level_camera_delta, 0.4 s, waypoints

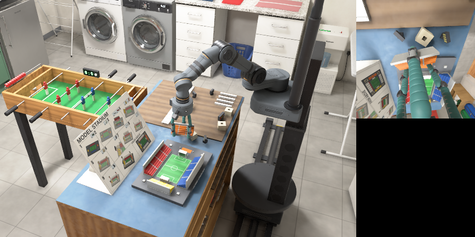R 27 1095 1350, 0 100 0, 95 0 32, 70. Base. Camera 1173, 0 60 80, 100 -1 0

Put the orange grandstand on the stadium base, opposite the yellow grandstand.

R515522423499526500491 B500500500
